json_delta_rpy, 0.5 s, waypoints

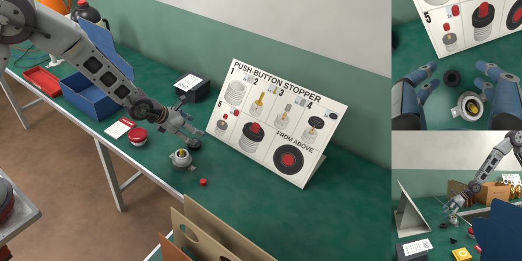R 903 -281 108, 65 -28 -71, -39 -92 1, 69, tips 18 -43 147, 18 42 147, -18 42 147, -18 -42 147. Base. Camera 336 -761 811, 56 46 -69, 64 -77 0

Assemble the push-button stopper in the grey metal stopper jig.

{"arm": {"position": {"x": 28.0, "y": 5.3, "z": -36.4}, "rotation": {"roll": 1.5, "pitch": 2.6, "yaw": 3.0}, "grip": 0.62, "thumb": {"thumb_x": 0.0, "thumb_y": -4.0, "thumb_z": -0.1}, "index": {"index_x": 0.0, "index_y": 4.8, "index_z": -0.1}, "middle": {"middle_x": 0.0, "middle_y": 4.8, "middle_z": -0.1}, "ring": {"ring_x": 0.0, "ring_y": -4.8, "ring_z": -0.1}}, "base": {"forward": 0.1, "left": 0.0, "turn_left": 0.0}}
